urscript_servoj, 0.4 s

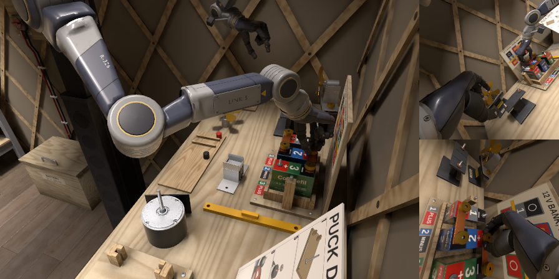R joints 19 52 -74 70 47 -51 -20, 587 1 131, 22 -13 -97, 49 87 0, 16, tips 12 31 124, 24 61 125, 6 64 126, -10 40 61, -21 39 55. L joints 20 99 131 116 -59 -116 -164, 363 346 260, 48 -21 -85, -78 35 -52, 31, tips 15 -15 125, 15 -78 125, 6 -43 74, -10 -41 66, -22 -39 59. Torso joints 710. Base. Camera 579 -625 574, -34 75 -57, 93 38 -5
servoj([0.3266, 0.9161, -1.2835, 1.2149, 0.8161, -0.8827, -0.3415]) # right
rq_move(212) # right
set_thumb([0.012, 0.031, 0.124]) # right
set_index([0.024, 0.061, 0.125]) # right
set_middle([0.006, 0.064, 0.126]) # right
set_ring([-0.010, 0.040, 0.061]) # right
set_little([-0.021, 0.039, 0.055]) # right
servoj([0.3539, 1.7260, 2.2820, 2.0226, -1.0324, -2.0177, -2.8606]) # left
rq_move(174) # left
set_thumb([0.015, -0.015, 0.125]) # left
set_index([0.015, -0.078, 0.125]) # left
set_middle([0.006, -0.043, 0.074]) # left
set_ring([-0.010, -0.041, 0.066]) # left
set_little([-0.022, -0.039, 0.059]) # left
set_torso([0.710])
set_base([0.000, 0.000, 0.0000])

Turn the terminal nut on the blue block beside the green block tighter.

servoj([0.2601, 0.8724, -1.2449, 1.2523, 0.4821, -0.9856, 0.1154]) # right
rq_move(254) # right
set_thumb([0.020, 0.056, 0.115]) # right
set_index([0.022, 0.051, 0.122]) # right
set_middle([0.006, 0.051, 0.120]) # right
set_ring([-0.010, 0.041, 0.058]) # right
set_little([-0.021, 0.040, 0.052]) # right
servoj([0.3508, 1.7273, 2.2832, 2.0240, -1.0304, -2.0152, -2.8599]) # left
set_middle([0.006, -0.044, 0.074]) # left
set_ring([-0.010, -0.041, 0.065]) # left
set_little([-0.021, -0.039, 0.059]) # left
set_base([0.000, 0.000, 0.0001])
